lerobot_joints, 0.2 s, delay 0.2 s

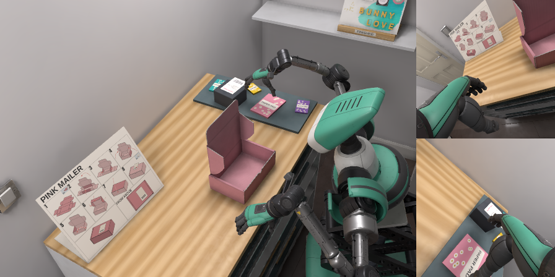R joints 120 86 -62 117 79 -98 45, 495 -394 983, 0 -1 -100, 94 -34 0, 96, tips 15 -21 118, 21 115 119, 4 116 120, -13 117 116, -28 112 96. L joints 143 91 -76 119 97 -97 24, 443 366 1017, 0 0 -100, -100 8 0, 77, tips 15 -1 125, 21 -93 126, 4 -93 125, -12 -93 121, -28 -95 107. Torso joints 83. Base. Camera 368 1155 2173, 18 -70 -69, -98 -17 -8
{"right_j1.pos": 120.1, "right_j2.pos": 86.2, "right_j3.pos": -61.7, "right_j4.pos": 116.7, "right_j5.pos": 78.8, "right_j6.pos": -98.2, "right_j7.pos": 44.9, "right_grip.pos": 100, "right_thumb_x.pos": 15.1, "right_thumb_y.pos": -21.4, "right_thumb_z.pos": 117.6, "right_index_x.pos": 21.3, "right_index_y.pos": 115.0, "right_index_z.pos": 118.7, "right_middle_x.pos": 3.8, "right_middle_y.pos": 115.7, "right_middle_z.pos": 119.9, "right_ring_x.pos": -12.9, "right_ring_y.pos": 116.7, "right_ring_z.pos": 115.7, "right_little_x.pos": -27.5, "right_little_y.pos": 112.3, "right_little_z.pos": 96.5, "left_j1.pos": 143.4, "left_j2.pos": 91.2, "left_j3.pos": -75.8, "left_j4.pos": 118.6, "left_j5.pos": 96.9, "left_j6.pos": -96.7, "left_j7.pos": 24.2, "left_grip.pos": 80, "left_thumb_x.pos": 15.3, "left_thumb_y.pos": -1.0, "left_thumb_z.pos": 124.6, "left_index_x.pos": 21.3, "left_index_y.pos": -93.0, "left_index_z.pos": 125.7, "left_middle_x.pos": 3.9, "left_middle_y.pos": -93.5, "left_middle_z.pos": 125.4, "left_ring_x.pos": -12.2, "left_ring_y.pos": -93.5, "left_ring_z.pos": 121.4, "left_little_x.pos": -27.7, "left_little_y.pos": -94.5, "left_little_z.pos": 107.3, "t1.pos": 83.3, "forward.pos": 0.0, "left.pos": 0.0, "turn_left.pos": 0.0}

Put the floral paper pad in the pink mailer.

{"right_j1.pos": 115.4, "right_j2.pos": 97.8, "right_j3.pos": -64.3, "right_j4.pos": 129.2, "right_j5.pos": 75.6, "right_j6.pos": -94.7, "right_j7.pos": 57.2, "right_grip.pos": 100, "right_thumb_x.pos": 15.1, "right_thumb_y.pos": -21.6, "right_thumb_z.pos": 117.5, "right_index_x.pos": 21.2, "right_index_y.pos": 115.1, "right_index_z.pos": 118.5, "right_middle_x.pos": 3.9, "right_middle_y.pos": 116.0, "right_middle_z.pos": 119.7, "right_ring_x.pos": -12.8, "right_ring_y.pos": 116.1, "right_ring_z.pos": 116.4, "right_little_x.pos": -27.9, "right_little_y.pos": 112.7, "right_little_z.pos": 96.3, "left_j1.pos": 143.4, "left_j2.pos": 91.2, "left_j3.pos": -75.8, "left_j4.pos": 118.6, "left_j5.pos": 96.8, "left_j6.pos": -96.7, "left_j7.pos": 24.3, "left_grip.pos": 80, "left_thumb_x.pos": 15.5, "left_thumb_y.pos": -1.2, "left_thumb_z.pos": 124.6, "left_index_x.pos": 20.6, "left_index_y.pos": -92.0, "left_index_z.pos": 126.0, "left_middle_x.pos": 3.9, "left_middle_y.pos": -93.4, "left_middle_z.pos": 125.5, "left_ring_x.pos": -12.1, "left_ring_y.pos": -93.3, "left_ring_z.pos": 121.4, "left_little_x.pos": -27.7, "left_little_y.pos": -94.8, "left_little_z.pos": 107.4, "t1.pos": 83.4, "forward.pos": 0.0, "left.pos": 0.2, "turn_left.pos": 0.0}
